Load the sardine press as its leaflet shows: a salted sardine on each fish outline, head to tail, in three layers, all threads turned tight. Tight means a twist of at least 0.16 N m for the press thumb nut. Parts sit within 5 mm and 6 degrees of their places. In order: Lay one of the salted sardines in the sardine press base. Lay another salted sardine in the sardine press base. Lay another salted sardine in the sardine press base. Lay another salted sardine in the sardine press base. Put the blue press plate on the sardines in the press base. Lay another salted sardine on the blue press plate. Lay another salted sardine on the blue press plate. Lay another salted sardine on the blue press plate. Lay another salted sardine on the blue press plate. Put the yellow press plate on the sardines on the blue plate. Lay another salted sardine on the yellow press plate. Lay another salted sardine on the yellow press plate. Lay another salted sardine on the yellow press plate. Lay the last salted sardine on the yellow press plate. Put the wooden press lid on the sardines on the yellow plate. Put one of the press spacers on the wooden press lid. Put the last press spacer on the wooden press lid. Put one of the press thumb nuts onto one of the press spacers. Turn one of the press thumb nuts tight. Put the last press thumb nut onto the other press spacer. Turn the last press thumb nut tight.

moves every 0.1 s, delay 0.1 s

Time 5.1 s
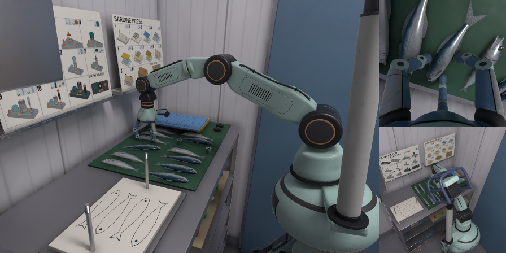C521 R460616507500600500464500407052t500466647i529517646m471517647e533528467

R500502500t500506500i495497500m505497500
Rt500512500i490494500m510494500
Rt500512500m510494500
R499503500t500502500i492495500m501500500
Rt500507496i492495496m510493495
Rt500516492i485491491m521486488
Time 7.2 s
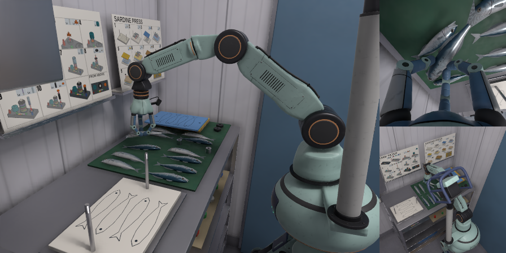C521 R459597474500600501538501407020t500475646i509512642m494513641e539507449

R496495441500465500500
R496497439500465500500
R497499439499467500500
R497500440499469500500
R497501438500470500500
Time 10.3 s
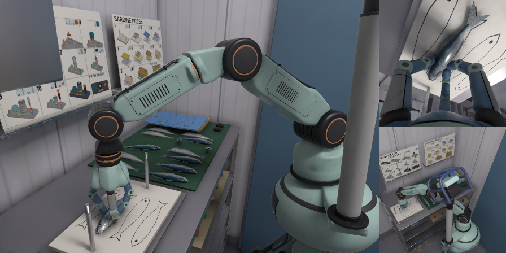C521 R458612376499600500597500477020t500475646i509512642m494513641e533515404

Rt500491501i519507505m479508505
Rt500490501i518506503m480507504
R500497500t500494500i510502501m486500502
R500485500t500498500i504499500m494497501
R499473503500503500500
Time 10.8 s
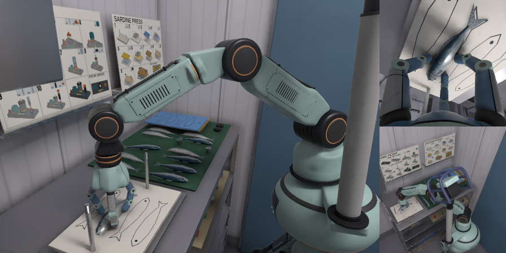C521 R458612376500600500597500477053t500466647i529519646m472520646e533514404

R495473516500516499500t500501500m501499500
R490479531500530499500
R487487542500537499500
R486491547500539500500
R486495550500539500500
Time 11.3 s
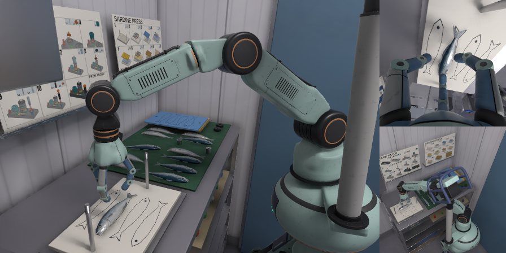C521 R454600387500600500581500442052t500466646i530517646m470517647e534511411

R485498551500538500500
R485502554500537500500
R485505557501535499500
R485506559501534499500
R486507558500533500500
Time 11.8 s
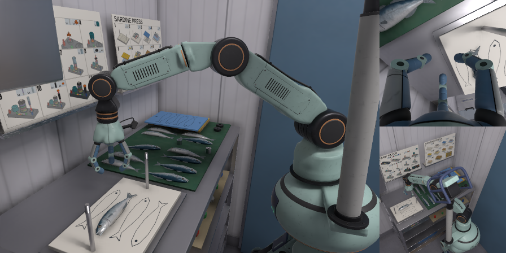C521 R446599416500600500523500403052t500466646i530517646m470517647e530515423

R488508554500529501500
R490508548501525500500
R492507537501519500500
R494506527500514501500
R497503514500507501500
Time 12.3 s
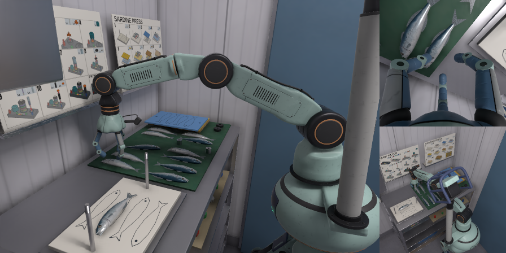C521 R439603444501600500472500404052t500466646i530517646m470517647e525526436

hold
R500500500501500500500
hold
R500502499
R500513499
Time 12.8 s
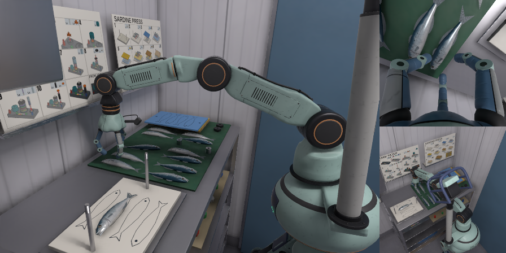C521 R438604447500600500466500406052t500466646i530517646m470517647e524528438

R501523500
R500524500
R500520500
R500514500
R500509500
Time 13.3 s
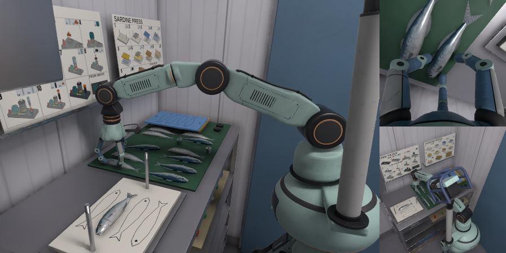C521 R439614447500600500466500406052t500466646i530517646m470517647e523531438

hold
hold
R500502500t500505500i496497500m505497500
Rt500511500i490494500m510494500
Rt500511500
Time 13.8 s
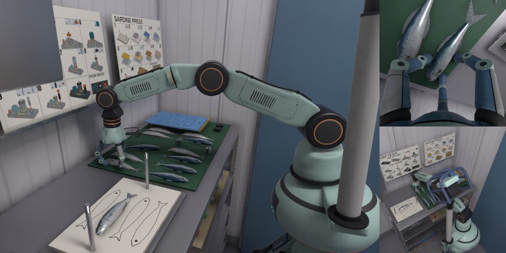C521 R439616447500600500466500406050t500469646i529517646m471517647e523531438

Rt500499500i490494500m507496500
Rt500506497i494496497m512493495
Rt500516492i486491491m522486488
Rt500524489i480488486m528483483
Rt500522490i481488488m522485486
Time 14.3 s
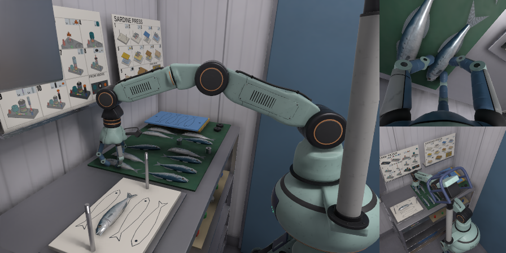C521 R439616447500600500466500406028t500474646i516511644m485513643e523531438

Rt500523490i483487489m515485490
R500501500t500520492i490489493m508487494
R500499500t500516494i497492497m502490498
R500487499t500518493i494490495m504489496
R500474495500501500500t500516494i496491496m503489497
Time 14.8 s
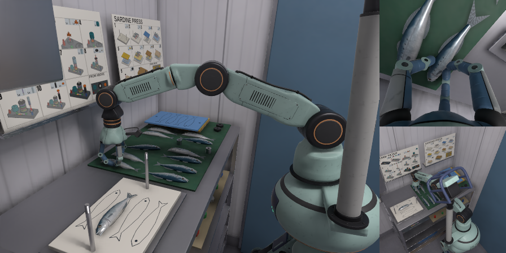C521 R439616447500600500466500406020t500475645i509512641m493513641e523531438

R504467479500504500500i497491497m502490497
R507467461499508499500
R508471450499517499500
R507479450500526499500t500518493i494490495m504488495
R507486453500533500500t500520491i492488493m507487493
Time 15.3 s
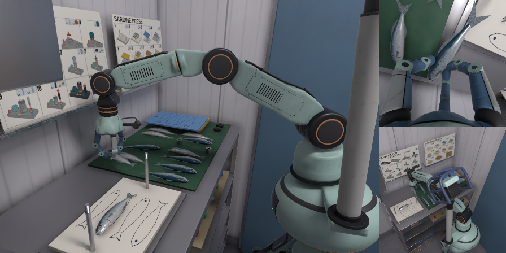C521 R442599430500600500448500415020t500475646i509512641m493513641e526521431

R506494458500536500500t500522490i489487491m509486491
R506499461499537500500
R505503463499538500500
R505506464499538500500
R505510465499537499500
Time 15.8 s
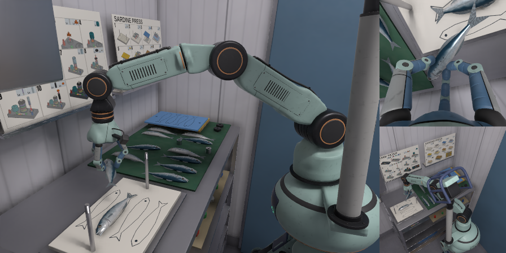C521 R445598408500600500406500467020t500475646i508512641m493513641e529516420

R504512468500534500500
R504513471500531500500
R504511478500524500500
R503508484500518500500
R501504492499509500500
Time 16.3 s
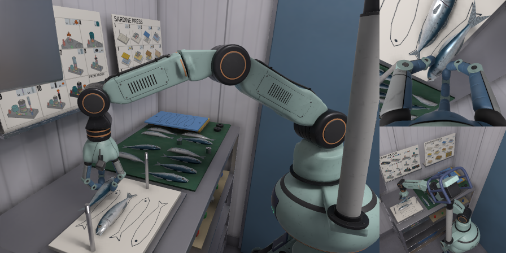C521 R447604392500600501402500522020t500475646i508512641m493513641e529518412

R500501498499503500500t500519491i493488493m506487493
R500500500t500515494i497491497m502490497
hold
R500501499500499500500
R500507498500497500500
R501513496500496500500
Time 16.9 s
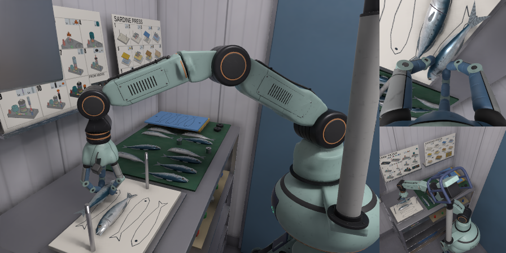C521 R448605391500600500404500527020t500475646i508512642m493513641e529519411

R501515497500497500500
R500511499
R500506500
R500502500
hold
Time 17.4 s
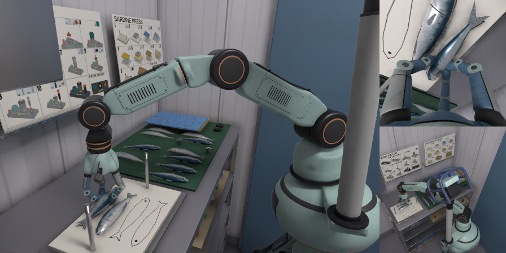C521 R448611390500600500403500523020t500475646i508512642m493513641e528521411

hold
R500501500t500515494i498492497m502492497
R500503500t500510496i503495499m497495499
Rt500499499i513501503m487501503
Rt500492501i520505505m480505506
R500499500t500491501i521505505m478506506
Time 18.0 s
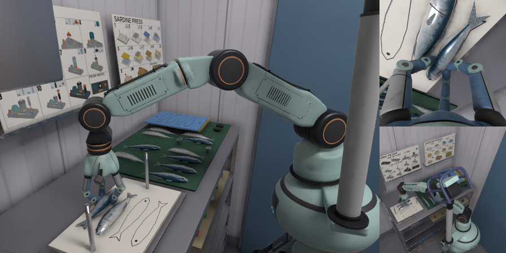C521 R448612390500600500403500523023t500474646i510513642m492514641e528521411

R500496500t500492501i516505503m483504504
R500484500t500497500i506502501m492501501
R501472502500502501500i501500500m498499500
R505474509500516501500t500501500
R510483517500531500500
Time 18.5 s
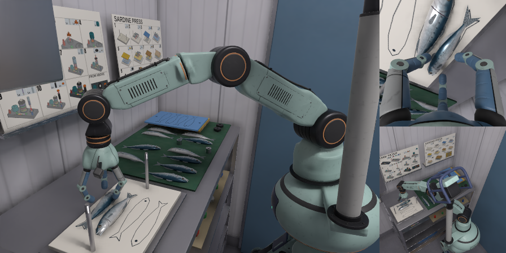C521 R448605390499600500403499524054t500465647i531518647m469518647e530518411

R513490523500539499500i499500500
R515492526500542499500
R516494526500542499500
R516495527500543499500
R517496528499543499500
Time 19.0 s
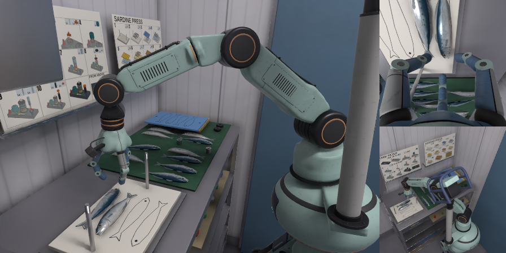C521 R455599402500600500442500581053t500466647i530517647m470517647e536507418

R519497529499543500500
R521498530500542499500
R523499532500541499500
R528501538500539499500
R534503543500534499500
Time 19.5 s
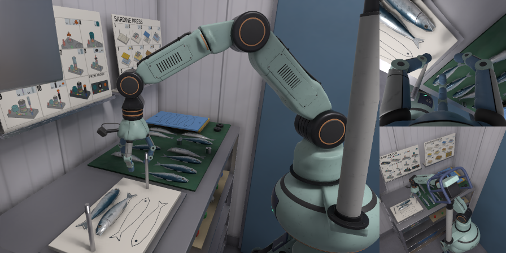C521 R465597419500600499519501598052t500466647i530517647m470517647e544497426

R539504546501523500500
R542505546501510500500
R545507545501499499500
R545508544501492499500
R541507541501489500500
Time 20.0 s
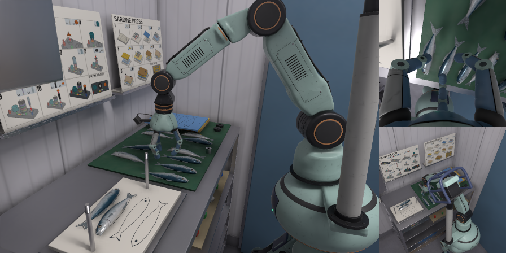C521 R487600443500600499550501586052t500466647i530517647m470517647e558487436

R537507537501488500500
R530507528501490499500
R522506520501492499500
R511503511
hold
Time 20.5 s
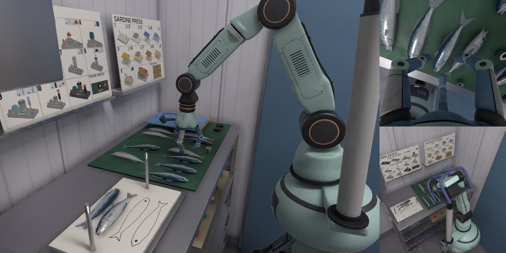C521 R505604461500600500534500594052t500466647i530517647m470517647e567482441

R501500500
hold
R500502500500499500500
R498512500
R498523499500499500500
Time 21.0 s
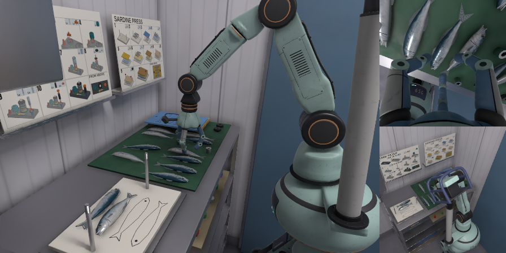C521 R506604462500600500532500595052t500466647i530517647m470517647e567482441

R498524499500499500500
R499519500
R500513500
R500508500
R500505500
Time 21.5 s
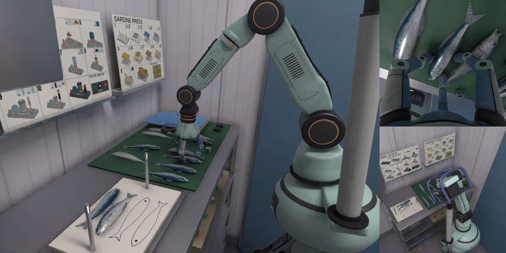C521 R505615462500600500531500595052t500466647i530517647m470517647e560486444

hold
hold
Rt500512500i489494500m510494500
hold
Rt500512500i489494500m511494500
Rt500498499m501499499
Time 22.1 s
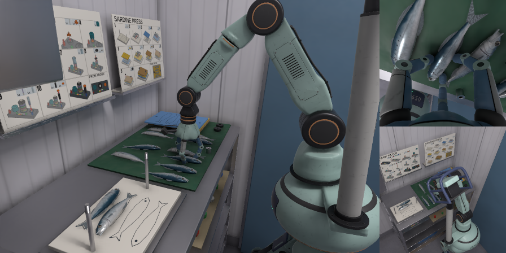C521 R506615462500600500531500595046t500471647i527515647m471517647e560487444

Rt500507497i494495497m509495497
Rt500516493i484489491m520488491
Rt500525489i476484485m530483485
Rt500526488i476483485m528482485
Ri480484486m519484488
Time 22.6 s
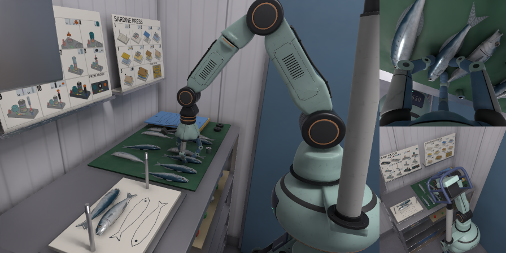C521 R505615462500600500531500595028t500475647i514512644m483515644e560487444

Rm512485491
Rt500523489i488485489m509486492
Rt500522490i490485490m508487493
Rt500521491i491486492m507488494
Rm506488494
Rt500520491i492486492
Rm506488495
hold
R500495500t500520492i492487493m505489495
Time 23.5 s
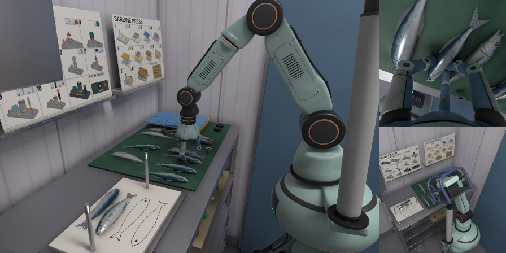C521 R505616462500600500531500595020t500476646i507513642m492513641e560487444

R500481500500499500500
R500474494500490500500t500517493i496488495m502490497
R499478483500475500500t500514495i499490497m498492499
R497485474501464499500
R496487470501459499500t500515494i498489496m500491498
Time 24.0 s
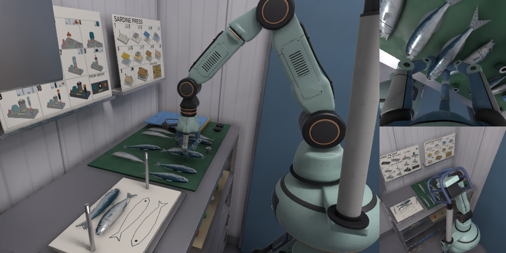C521 R505606457500600500506500600021t500476647i507513642m491513642e565483441

R496486468500458500500t500517493i496489496m501491498
R497487466500458500500
R496487463500458499500t500516493i497489496
R494488459500459499500
R491488452500463500500
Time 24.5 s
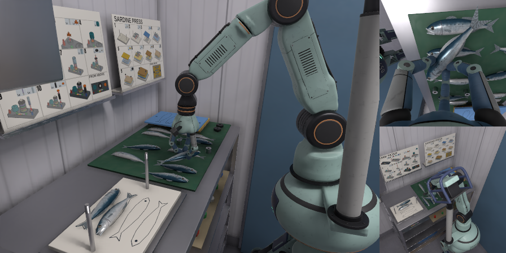C521 R503599438500600501433499574021t500476647i507513642m491513642e569480434

R489489445500469500500t500515494i498490496m500492498
R485491441500482500500
R480494440499497500500
R476499443498511500500
R471503446498522500500
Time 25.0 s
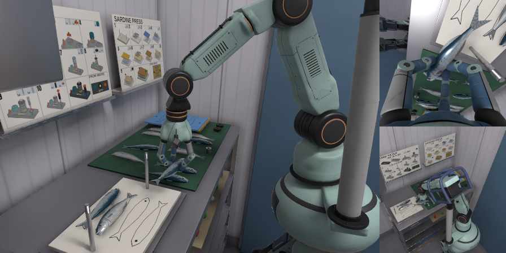C521 R495594408499600502412498548021t500476647i507513642m491514642e566481425

R466509452498519500500
R460516458499505500500
R460519467499490500500
R467518479499478500500
R478513490499475501500
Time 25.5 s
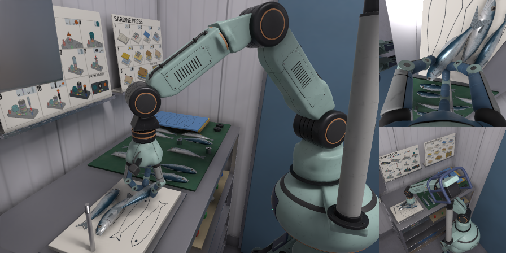C521 R476601385501600501415500553021t500476647i507513642m491514642e549494412

R487508495499478501500
R493504498499485501500
hold
hold
hold
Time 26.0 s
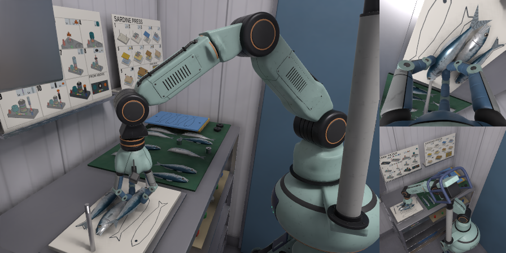C521 R471604382500600500404500527021t500476647i507513642m491514642e543500410

hold
hold
R501509498500496500500
R502518497500492500500
R502518497500494500500
R501512499
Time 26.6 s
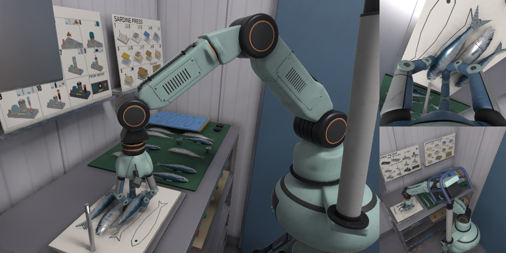C521 R472608382500600500402500522021t500476647i507513642m491514642e542501409

R500506500
hold
hold
R500502500i497491497m501493498
R500503500t500510496i502494499m496496500
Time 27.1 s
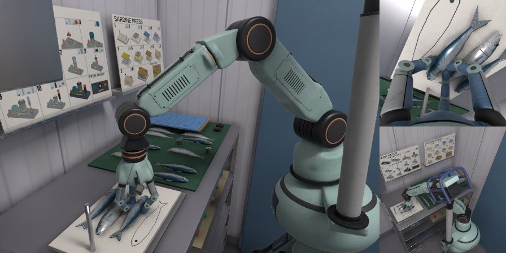C521 R472611382500600500402500520021t500476647i507513642m491514642e541503409

Rt500499498i512501502m488501503
Rt500491500i520505504m481504505
Rt500490500i521506504m480505505
R500498500t500491501i516503503m483505504
R500485500t500497500i507500501m492501501
